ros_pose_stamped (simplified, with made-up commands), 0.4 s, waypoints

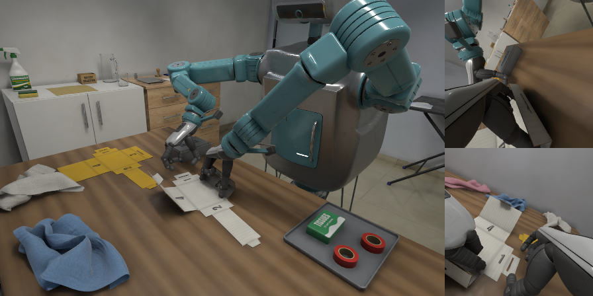R 503 -120 26, 3 31 -95, 100 -6 1, 36, tips 15 12 111, 15 82 113, 6 44 74. L 475 -13 14, 27 -3 -96, 6 100 -1, 61, tips 14 6 124, 15 -97 126, 6 -44 74. Base. Camera 851 504 408, -57 -72 -40, -79 61 3
right_pose: {position: {x: 0.5030, y: -0.1198, z: 0.0262}, orientation: {x: -0.720, y: -0.676, z: -0.119, w: 0.102}}
right_gripper: {position: 0.0356}
right_thumb: {thumb_x: 0.0150, thumb_y: 0.0120, thumb_z: 0.1114}
right_index: {index_x: 0.0147, index_y: 0.0817, index_z: 0.1129}
right_middle: {middle_x: 0.0063, middle_y: 0.0435, middle_z: 0.0743}
left_pose: {position: {x: 0.4747, y: -0.0129, z: 0.0145}, orientation: {x: 0.031, y: 0.990, z: -0.010, w: 0.138}}
left_gripper: {position: 0.0613}
left_thumb: {thumb_x: 0.0138, thumb_y: 0.0060, thumb_z: 0.1237}
left_index: {index_x: 0.0146, index_y: -0.0969, index_z: 0.1257}
left_middle: {middle_x: 0.0061, middle_y: -0.0437, middle_z: 0.0742}
base: {forward: 0.0000, left: 0.0000, turn_left: 0.000}

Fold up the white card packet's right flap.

right_pose: {position: {x: 0.5043, y: -0.1201, z: 0.0140}, orientation: {x: -0.720, y: -0.676, z: -0.120, w: 0.102}}
right_gripper: {position: 0.0353}
right_thumb: {thumb_x: 0.0149, thumb_y: 0.0119, thumb_z: 0.1114}
right_index: {index_x: 0.0148, index_y: 0.0816, index_z: 0.1129}
right_middle: {middle_x: 0.0063, middle_y: 0.0438, middle_z: 0.0748}
left_pose: {position: {x: 0.4758, y: -0.0119, z: 0.0088}, orientation: {x: 0.032, y: 0.988, z: -0.010, w: 0.150}}
left_gripper: {position: 0.0584}
left_thumb: {thumb_x: 0.0154, thumb_y: 0.0029, thumb_z: 0.1247}
left_index: {index_x: 0.0149, index_y: -0.0968, index_z: 0.1249}
left_middle: {middle_x: 0.0061, middle_y: -0.0437, middle_z: 0.0738}
base: {forward: 0.0001, left: 0.0001, turn_left: 0.000}
